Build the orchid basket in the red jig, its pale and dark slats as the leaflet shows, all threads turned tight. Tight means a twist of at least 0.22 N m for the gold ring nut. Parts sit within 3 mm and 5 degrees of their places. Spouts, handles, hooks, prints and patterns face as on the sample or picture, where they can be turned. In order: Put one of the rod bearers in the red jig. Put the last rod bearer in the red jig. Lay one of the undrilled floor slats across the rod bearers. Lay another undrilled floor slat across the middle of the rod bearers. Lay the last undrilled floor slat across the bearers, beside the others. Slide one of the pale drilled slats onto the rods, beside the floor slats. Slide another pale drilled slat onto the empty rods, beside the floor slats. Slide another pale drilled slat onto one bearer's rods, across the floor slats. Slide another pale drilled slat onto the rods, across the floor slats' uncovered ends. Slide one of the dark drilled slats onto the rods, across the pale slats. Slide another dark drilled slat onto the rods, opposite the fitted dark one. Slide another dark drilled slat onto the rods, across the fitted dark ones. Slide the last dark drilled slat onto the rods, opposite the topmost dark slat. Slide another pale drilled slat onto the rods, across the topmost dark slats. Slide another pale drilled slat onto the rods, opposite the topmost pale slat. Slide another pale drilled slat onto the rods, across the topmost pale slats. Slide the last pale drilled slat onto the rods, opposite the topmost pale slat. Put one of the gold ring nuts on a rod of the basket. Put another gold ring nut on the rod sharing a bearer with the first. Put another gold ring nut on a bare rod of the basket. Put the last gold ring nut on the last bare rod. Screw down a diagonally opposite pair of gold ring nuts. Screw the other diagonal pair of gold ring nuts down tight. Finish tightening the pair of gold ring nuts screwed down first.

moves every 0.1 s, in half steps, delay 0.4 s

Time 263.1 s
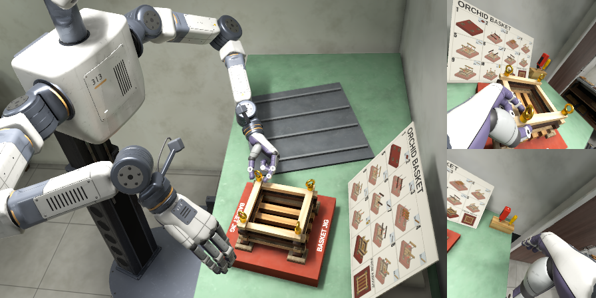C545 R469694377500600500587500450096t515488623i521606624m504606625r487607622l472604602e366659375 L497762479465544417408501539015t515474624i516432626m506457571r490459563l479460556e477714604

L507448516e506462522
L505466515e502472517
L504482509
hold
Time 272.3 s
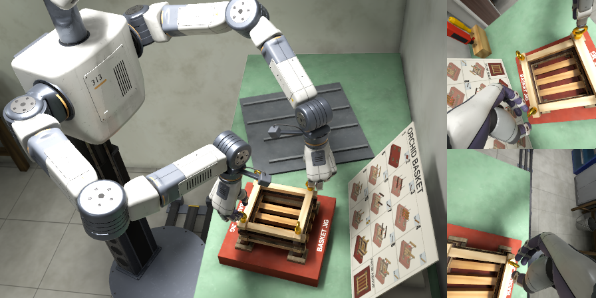C545 R483748440527588539439547436018t515530624i523563625m506563626r490540566l479539560e419682395 L534748465508588547501453588018t515470625i524436626m506437625r490459566l478460559e499657528

R501500498 L492500507500616500500
L493500508500616500500
L496502511500616500500
R502500501 L498500511500616500500
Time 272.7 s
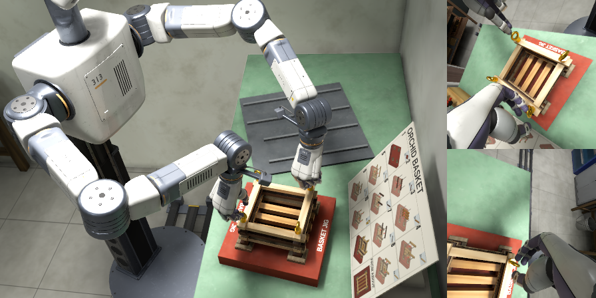C545 R483748441527588539439547436018t515530624i523563625m506563626r490540566l479539560e419682395 L533749465538588528562453563018t515470625i524436626m506437625r490459566l478460559e501664533

L499500509500616500500
L499500506500616500500
R500502500 L500502504502616501500
L502502504502616501500
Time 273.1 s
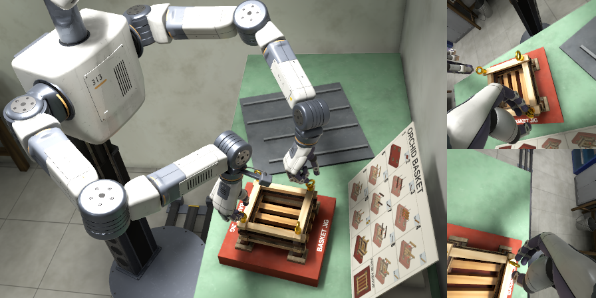C545 R484748440527588539439547436018t515530624i523563625m506563626r490540566l479539560e419682395 L532749466547588498588453510018t515470625i524436626m506437625r490459566l478460559e502667535

R502502501 L505500503500616500500
R502502501 L503502502500610500500
R502512501 L502512501500574500500
R500522500 L500524500
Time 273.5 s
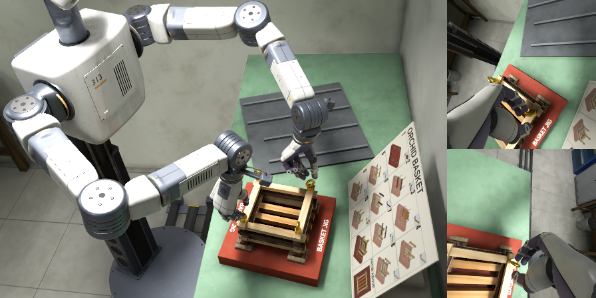C545 R484748440527588539439547436018t515530624i523563625m506563626r490540566l479539560e419682395 L531749466529588463564453439018t515470625i524436626m506437625r490459566l478460559e503668536

R498532499 L500532500
R501534498 L500534500500500500500
R500530500 L500530500
R500522500 L500520500
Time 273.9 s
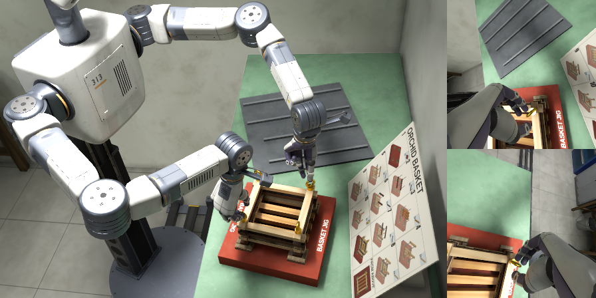C545 R484749441527588539439547436018t515530624i523563625m506563626r490540566l479539560e419682395 L531749466503588453519453414018t515470625i524436626m506437625r490459566l478460559e503669536

L500512500
R500504500
hold
hold
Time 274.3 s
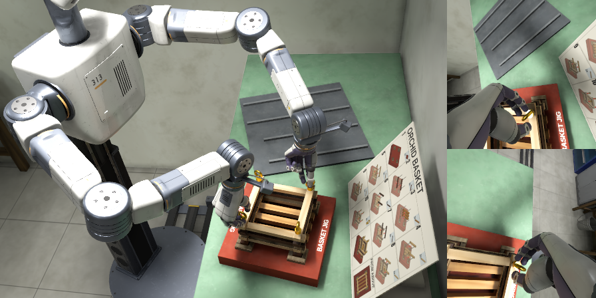C545 R484756441527588539439547436018t515530624i523563625m506563626r490540566l479539560e419686396 L531756466501588453517453413018t515470625i524436626m506437625r490459566l478460559e502672535

hold
R495500501500542500500t500501500m500499500 L503498502500536500500t500497500i500503500m500503501e500492500
R491502504500586500500t500508498i500497499m500496498l500500499 L505498503500570500500t501494499i499503499m500501500l501500500
R490502506500612500500t501518494i499492497m500491496r500500497l501500497 L508498502500592500500t501489497i499506498m500503498r500500498l501500498
R492500507500616500500t503527489i498488496m500487494 L508502502500594500500t500499500i500501500m500501500r500500501l501500500
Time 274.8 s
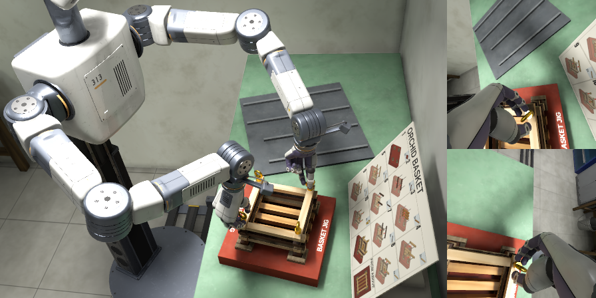C545 R484756441527588539439547436018t515530624i523563625m506563626r490540566l479539560e419686396 L531757466501588453517453413018t515470625i524436626m506437625r490459566l478460559e502673535

R492500509500616500500t503522491r500500497 L511502502500594500500m500499500r500500501
R494500510500616500500t502518493i499492497r500500497l501500497 L510502499500594500500t500495498i500502499m500501500r499500500
R497500512500616500500t501516494i499490497m499495499 L508502498500594500500t501488496i499504498m500504498r500500497l500500497
R499500513501616498500t501511496i499493498r500500497 L509502496500594500500t500492497i500502499m500502499l500500497
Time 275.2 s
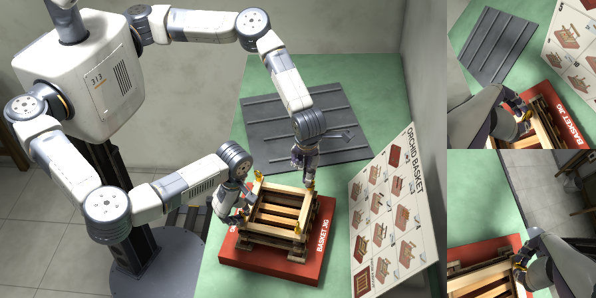C545 R483757441543588519415547477006t516538622i523558623m506560624r490540564l479539558e419688396 L531757466481588457477453415012t516466624i523439625m506440624r490460565l479460558e502672535

R503500515501616498500t501508497i499495499m500500501r500500497l500500498 L509500496500594500500t500495499r500500497
R504500514501602498500t500505498i500497499m500501500r500500498 L506500497498582499500l500500499
R502496508500534500500t500502499i500499500m500501500r500500501l501500500 L502496501498520499500t500499500i500501500r500500501l500500501e502492501
R500490500500458500500t500500499i500501500l500500501 L497490505500450500500t500501500i500499500m500499500
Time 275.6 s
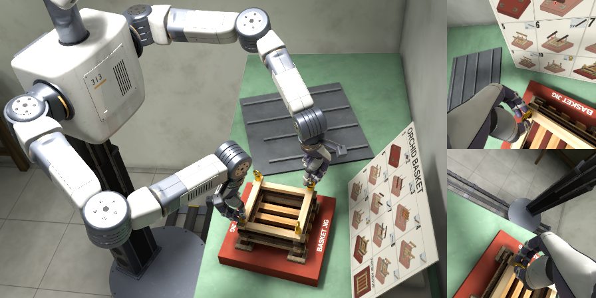C545 R482757441544588483423546543000t516540622i523558624m506553621r490540561l479539555e417692396 L532757467459588477431453444010t515465624i524439625m506442624r490460564l479460558e502673535

R499478495501402498500t500499500i500503500m500503500 L493478508500400500500
R502468489501380498500l500500501 L489470507500382500500t500501500i499500500
R503466488500374500500 L488466505500378500500t500502500i499500500m500499500r500500501
R505472487498374499500 L487470502500376500500t500503500i500499500m500498501l500500501e500482500
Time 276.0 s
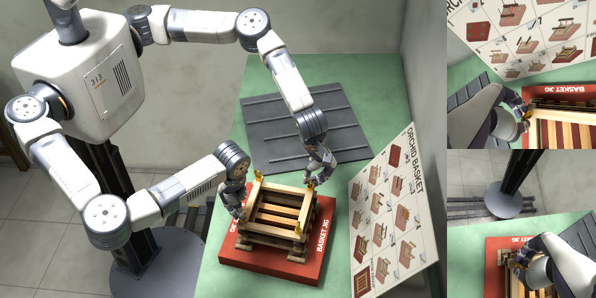C545 R482756441530588464453546575002t515538623i523558624m506553622r491539559l479539553e416694396 L533757467453588494415453475010t515465624i524439625m506441623r490460563l479460556e503673536

R507484488500376500500t500497500i500499500m500502501r500500502l500500501 L489482498500376500500m500497501r500500501e500488493
R509492489500378500500t500495501i500500501m500504502l500500502 L491494495500376500500r500500501l500500501e499496490
R511498493499378502500t500495501i500501501m500505503r500500502l500500503 L491500492499378502500m500498501r500500501l500500501e499502490
R512500495498376499500t500496501i500502501m500505502r500500502e511474504 L491500492499376502500t500501501
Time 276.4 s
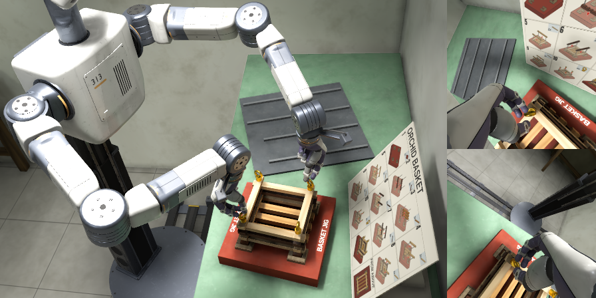C545 R483751441547588499413547517006t515537623i523561624m506556622r491540561l479539555e417690395 L531751467473588461461453421013t515467624i523439625m506440624r490460564l479460557e503670537

R512502500498376499500r500500502l500500502 L493500492500378500500
R512500503500378500500t500498501m500502501l500500502 L494500490500378500500
R511500504499378502500r500500502 L497502489500378500500
R511498504500376500500 L501500487500376500500
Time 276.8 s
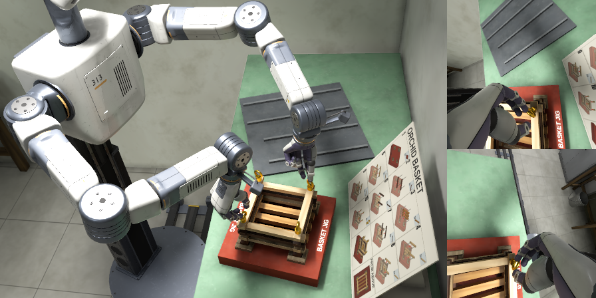C545 R484749440533588534429547448013t515533624i523562625m506560624r491539563l479539557e418685395 L531749465510588454532453418017t515469624i524437625m506437625r490460565l478461559e503668536

R509500508500376500500r499501501 L504500489500376500500
R508504509500378500500 L504502489500378500500
R506518510498388499500 L507516492500388500500
R504532509500406500500 L506532494499406502500
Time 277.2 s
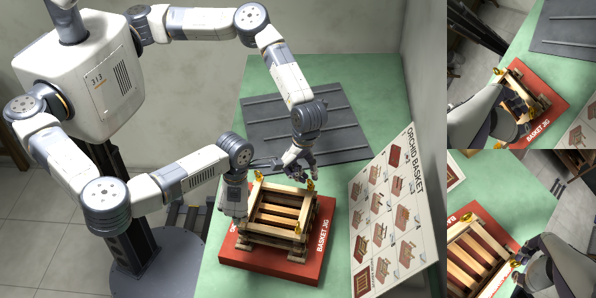C545 R485749441498588547490547412018t515530625i523563625m506563625r491539565l478539559e420681396 L531749464541588476582453468018t515470625i524437625m506437625r490460566l478460559e502668534

R500540504500446500500 L504540498
R500534500500486500500 L501534498498486499500
R498520499501506498500 L497522501498506499500
L497508501
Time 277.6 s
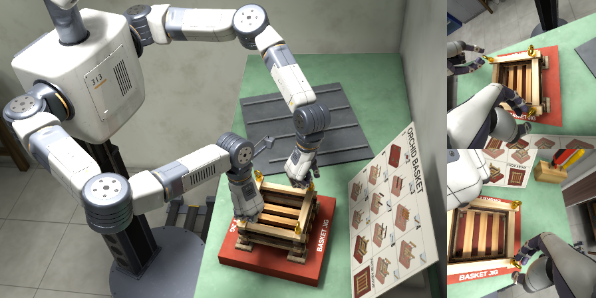C545 R485751442465588532555547430018t515530625i523563625m506563625r490540566l478539560e421679397 L533751464546588512581453535018t515470625i524437625m506437625r490460566l478460559e502668532

hold
R500500500
hold
R499500497500524500500t500504499i500499500m500498499 L499500502501524498500t501496499i500499500m500501500
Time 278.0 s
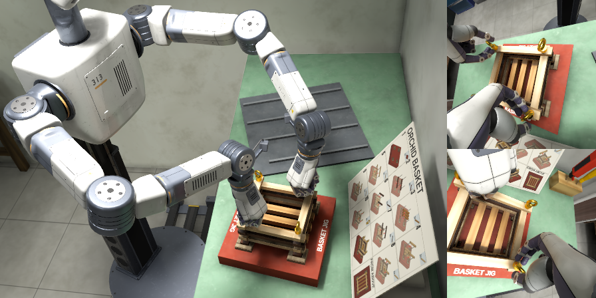C545 R485757442461588527563547438018t515530625i523563625m506563625r490540566l478539560e422682397 L533757464544588517576454545018t515470625i524437625m506437625r490460566l478460559e501672531

R499500495500566500500t501510497i500496499m500495498r500500498l501500498 L497500505501564498500t501491498i500502500m500503499r500500499l501500499
R496500491500600500500t500502500i500498500m500497500r501500500l501500500 L495500509502600501500t500497499i500499500m500501500r500500501l501500501
R494500490499614502500t501507498i500497499m500497499r500500499l500500499 L494500510502614501500t500494498i499502499m500502499r500500499l501500500
R492500491499616502500t501514495i499494498m500495498r500501498l500500498 L496502511500616500500t501490497i499504499m500504499r500500497l500500497
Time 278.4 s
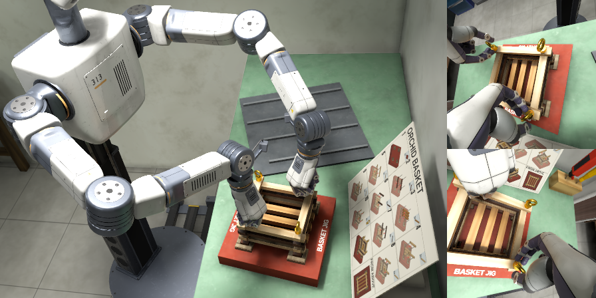C545 R485757442462588528563547438018t515530625i523563625m506563625r490540566l478539560e421682397 L532757464544588517576454545018t515470625i524437625m506437625r490460566l478460559e501672531

R491500492500616500500t502519493i499493497m499493497r500500497 L498502511500616500500t501487496i499505499m500505498l500500497e501496505
R490500494500616500500t501515495r500500497l501501497 L501502510500616500500r500500497
R489500496500616500500t501512496i499495499r500500497 L502502508502616501500i499506499m500502499r500500497l501499498
R488500497500616500500t501510497m500496499r500500497l501501498 L504502509500616500500l501499498
